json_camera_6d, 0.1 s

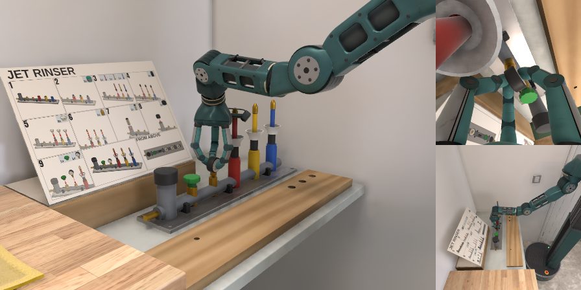R -17 43 1054, -5 99 10, -15 9 -98, 9, tips 0 -7 147, 21 12 153, -7 4 148. Base. Camera 382, 0 -97 -25
{"arm": {"position": [-0.017, 0.043, 1.054], "rotation": [0.987, 0.064, -0.145, -0.151, 0.091, -0.984], "gripper": 0.009, "thumb": [0.000, -0.007, 0.147], "index": [0.021, 0.012, 0.153], "middle": [-0.007, 0.004, 0.148]}, "base": [0.000, 0.000, 0.000]}

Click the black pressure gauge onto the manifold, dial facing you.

{"arm": {"position": [-0.016, 0.048, 1.055], "rotation": [0.987, 0.062, -0.145, -0.150, 0.093, -0.984], "gripper": 0.029, "thumb": [0.000, 0.015, 0.131], "index": [-0.023, -0.014, 0.115], "middle": [0.022, -0.014, 0.118]}, "base": [0.000, 0.000, 0.000]}
